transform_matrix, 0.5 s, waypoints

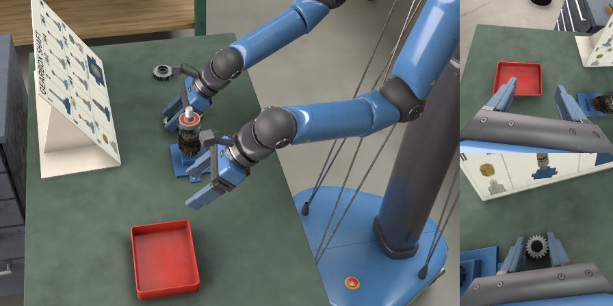R 616 -74 21, 67 -1 -74, -2 -100 0, 42. L 614 309 188, 66 -11 -74, -17 -99 0, 74. Base. Camera 740 1129 1155, -16 -67 -72, -98 21 3
right matrix: 0.742 -0.020 0.670 0.616 -0.015 -1.000 -0.013 -0.074 0.670 0.000 -0.742 0.021; gripper: 0.042
left matrix: 0.730 -0.172 0.661 0.614 -0.131 -0.985 -0.112 0.309 0.671 -0.004 -0.742 0.188; gripper: 0.074
base: 0.000 0.000 0.000

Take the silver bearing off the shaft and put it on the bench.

right matrix: 0.741 -0.019 0.671 0.615 -0.014 -1.000 -0.012 -0.074 0.671 -0.001 -0.742 0.037; gripper: 0.055
left matrix: 0.730 -0.172 0.662 0.614 -0.131 -0.985 -0.112 0.309 0.671 -0.005 -0.741 0.188
